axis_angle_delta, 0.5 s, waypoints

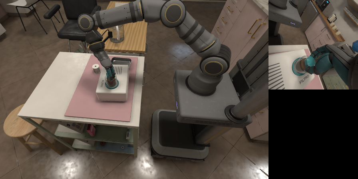R 508 51 167, 0 -1 -100, -56 83 -1, 33, tips 12 17 104, 20 62 105, 6 64 105. Base. Camera 346 464 619, 7 -59 -80, -99 -10 -1

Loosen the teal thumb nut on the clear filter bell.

position: 0.0 0.0 0.1; rotation: 0.01 -0.01 -1.00 67.8; gripper: 3.9; thumb: 0.0 -0.4 0.0; index: 0.0 0.4 0.0; middle: 0.0 0.2 0.0
base: 0.0 0.0 0.0
